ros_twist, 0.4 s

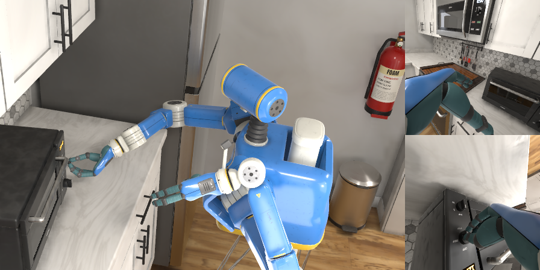R 642 124 1086, 95 29 8, -14 67 -73, 3, tips 17 39 124, 22 56 125, 4 58 124. L 234 405 1293, 72 -35 -60, -49 -87 -8, 96, tips 15 12 123, 21 -106 124, 4 -106 125. Base. Camera 6 1462 2170, 13 -83 -54, -97 -21 10

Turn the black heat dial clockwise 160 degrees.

right_twist: {linear: {x: -0.001, y: 0.003, z: -0.001}, angular: {x: 0.99, y: 0.21, z: -0.01}}
right_gripper: {position: 0.000}
right_thumb: {thumb_x: 0.000, thumb_y: 0.000, thumb_z: 0.000}
right_index: {index_x: 0.000, index_y: 0.000, index_z: 0.000}
right_middle: {middle_x: 0.000, middle_y: 0.000, middle_z: 0.000}
left_twist: {linear: {x: 0.000, y: 0.000, z: 0.000}, angular: {x: 0.00, y: 0.00, z: 0.00}}
left_gripper: {position: 0.096}
left_thumb: {thumb_x: 0.000, thumb_y: 0.000, thumb_z: 0.000}
left_index: {index_x: 0.000, index_y: 0.000, index_z: 0.000}
left_middle: {middle_x: 0.000, middle_y: 0.000, middle_z: 0.000}
cmd_vel: {linear: {x: 0.000, y: 0.000}, angular: {z: 0.000}}
